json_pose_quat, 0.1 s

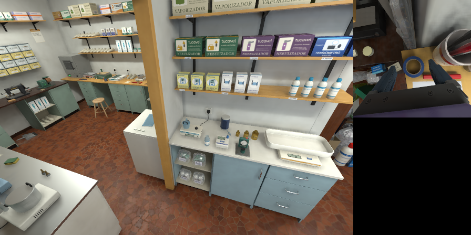R 663 -425 59, 49 -3 -87, -5 -100 0, 84. Base. Camera -2952 -1958 1231, -25 80 -54, 96 26 -7
{"arm": {"position": [0.663, -0.425, 0.059], "rotation": [0.008, 0.966, -0.025, 0.256], "gripper": 0.084}, "base": [0.000, 0.000, 0.000]}

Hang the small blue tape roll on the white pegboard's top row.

{"arm": {"position": [0.668, -0.426, 0.036], "rotation": [0.007, 0.965, -0.025, 0.260]}}
